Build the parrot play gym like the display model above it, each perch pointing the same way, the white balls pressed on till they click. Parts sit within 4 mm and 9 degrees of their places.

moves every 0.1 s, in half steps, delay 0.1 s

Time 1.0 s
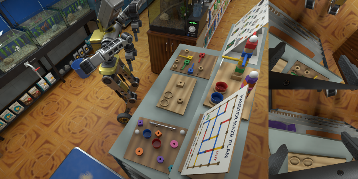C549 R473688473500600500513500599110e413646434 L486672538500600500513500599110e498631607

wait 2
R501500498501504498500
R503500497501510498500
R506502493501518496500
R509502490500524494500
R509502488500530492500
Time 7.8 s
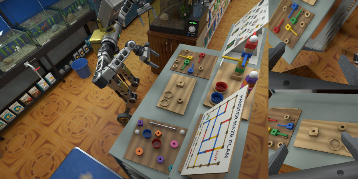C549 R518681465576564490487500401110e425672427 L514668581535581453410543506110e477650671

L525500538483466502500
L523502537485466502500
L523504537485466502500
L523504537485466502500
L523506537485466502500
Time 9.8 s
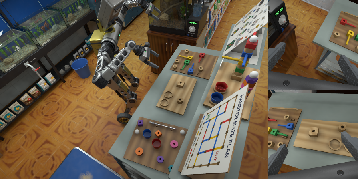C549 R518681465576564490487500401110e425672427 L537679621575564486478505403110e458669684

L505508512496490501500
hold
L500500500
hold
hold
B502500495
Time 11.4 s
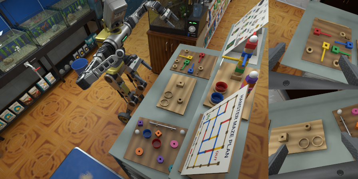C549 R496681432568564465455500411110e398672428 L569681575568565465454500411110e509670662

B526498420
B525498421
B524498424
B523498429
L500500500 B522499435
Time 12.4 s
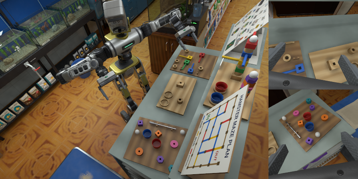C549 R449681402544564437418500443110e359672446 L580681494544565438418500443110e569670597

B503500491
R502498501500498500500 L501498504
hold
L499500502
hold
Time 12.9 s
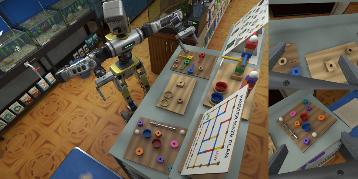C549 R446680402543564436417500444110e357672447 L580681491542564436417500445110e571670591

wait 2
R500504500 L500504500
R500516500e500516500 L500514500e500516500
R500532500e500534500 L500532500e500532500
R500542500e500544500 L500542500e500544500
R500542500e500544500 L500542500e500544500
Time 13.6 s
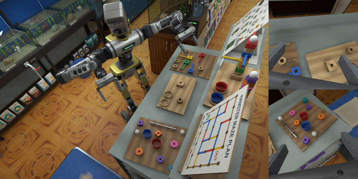C549 R446684402543564436417500444110e356675448 L580684491542565436417500445110e571673592

R500534500e501538498 L500536500e501538498
R500518500e501522498 L500520500e501522498
hold
L500500500
R500502500 L500500500
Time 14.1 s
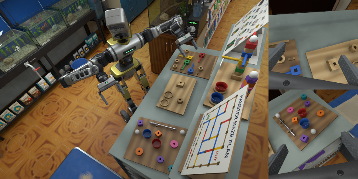C549 R446691402543564436417500444110e357683447 L580692491542564436417500445110e572681591

hold
L500500500500500500460
L506508502500494500460
L512520503500484500460
L519532505500474500460
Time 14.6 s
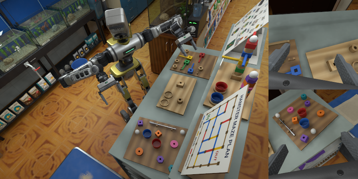C549 R446691402543564436417500444110e357683447 L580692491543564437418500443077e572681591

L525538507501468498460
L529542509501464498500
L529540509498464499500
L529538509500464500500
L530538510501464498500
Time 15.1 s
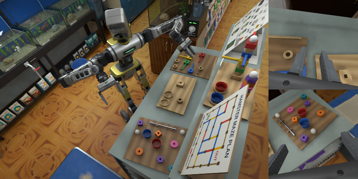C549 R446691402543564436417500444110e357683447 L587702493560564452437500422028e574681587

L532538510501464498500
L532536510500464500500
L532536512500462500500
L532534512501462498500e510490463
L534532513501464498500e508492463
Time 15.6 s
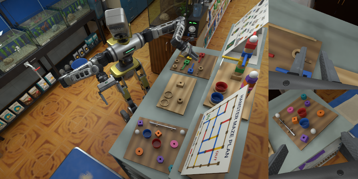C549 R446691402543564436417500444110e357683447 L595712496573564475467501406028e577680578

L534530511500464500500
L534532513500464500500
L534530513501464498500
L536528513501464498500
L536526513500464500500
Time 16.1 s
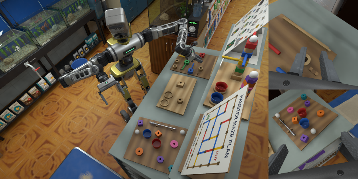C549 R446691402543564436417500444110e357682447 L604720499578563501501501400028e579680568

L536526513500464500500
L536524511500464500500
L536524511500464500500
L538522512500466500500
L538522514501466498500
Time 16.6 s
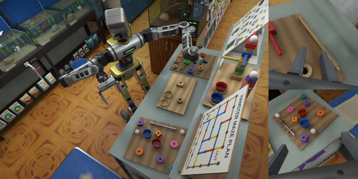C549 R446691402543564436417500444110e357682447 L614727503573563527534501406028e579682559

L540520514501464498500
L540518513498464499500
L541518511498464499500e494504459
L540518513501464498500
L541516511501464498500
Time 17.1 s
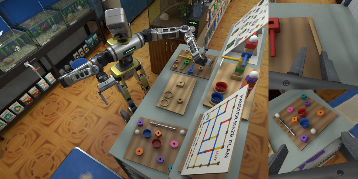C549 R446691402543564436417500444110e357682447 L625733506560562550563501423028e579685548

L538518512500466500500
L538518512500466500500
L535516509501470498500
L525512507499478498500
L514506504499488498500
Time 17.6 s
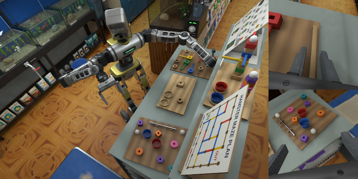C549 R446691402543564436417500444110e357682447 L635738509542562567585501447028e574689532

hold
L502500501500500500500
hold
hold
L506508510
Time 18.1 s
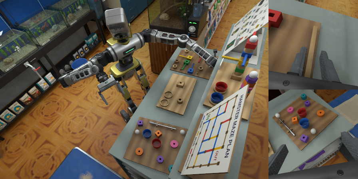C549 R446691402543564436417500444110e357682447 L637738510538562569587500451028e573691528

L512520526
L519530538
L522532541500498500500
L517530531
L510526519
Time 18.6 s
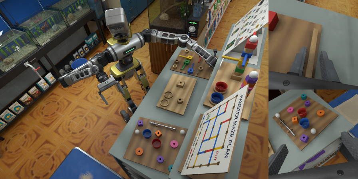C549 R446691402543564436417500444110e357682447 L641744517538562569588500452028e574693532

L504518507
hold
hold
L500506500500500500472
hold
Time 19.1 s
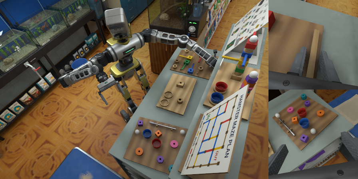C549 R446691402543564436417500444110e357682447 L642747519538561569588500452028e574695533

hold
hold
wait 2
L501482498
L496460501
L483448510
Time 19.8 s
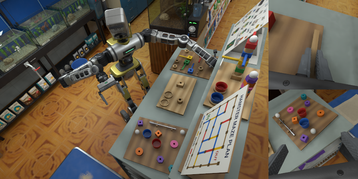C549 R446691402543564436417500444110e357682447 L642746519538561569588500452011e574694533

L465454522498500501500
L443468537497500503500
L422482546495500505500
L408486534488500507500
Re502500501 L401482516480498511500e501480577
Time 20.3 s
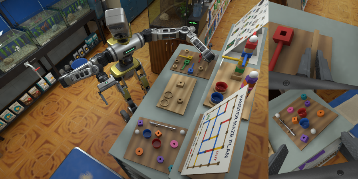C549 R446691402543564436417500444110e357682447 L630736526538564567587500451011e579687553

L404478494475498516500e497470553
L413476477470498519500e496474538
L417476468468498521500
L420476465468498521500
L423478461468498519500
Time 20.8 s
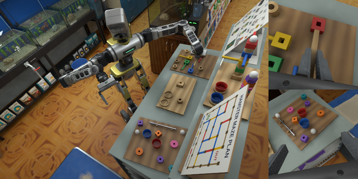C549 R446691402543564436417500444110e357682447 L606730524528582549587499451011e579682568

L428478459468498519500
L433480456468500519500
L438482453466500520500
L443486450466500520500
L448488447468500519500
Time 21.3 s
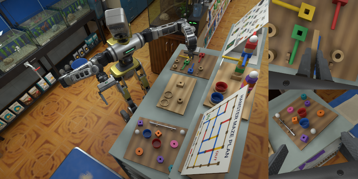C549 R446691402543564436417500444110e357682447 L587724513513597523588499452011e578681572

L454490445468500519500
L459492442468500519500
L464494441466500518500
L465494437466500518500e499496504
L469496436466500518500e500500500
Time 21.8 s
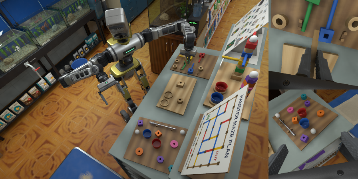C549 R446691402543564436417500444110e357682447 L575722498496600493588500452011e578682572

L474496433468500519500
L478500434468500519500
L478498432467500516500
L480498433467498516500
L482498433469498517500
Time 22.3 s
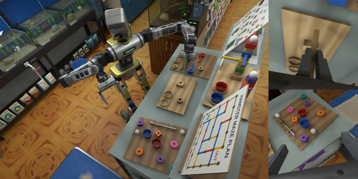C549 R446691402543564436417500444110e357682447 L568721480481591464588500452011e578683571

L485500445474500514500
L488500460480500511500
L495498480490500506500
L500498494
L500500500
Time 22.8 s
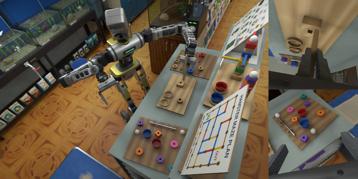C549 R446691402543564436417500444110e357682447 L565721467471579446588500453011e579686568

L499500502500500500500
L498502499
L489504495
L476508488
L471510486
L472510487
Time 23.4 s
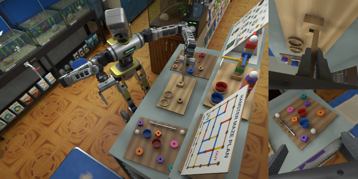C549 R446691402543564436417500444110e357682447 L562722466471579446588500453011e579686567

L483506494
hold
L500500500
hold
hold
L501502498
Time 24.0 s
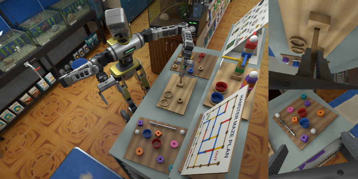C549 R446691402543564436417500444110e357682447 L559723464471579446588500453011e579686565

L502504499
L502510499
L500512500
L500512500
L500514500
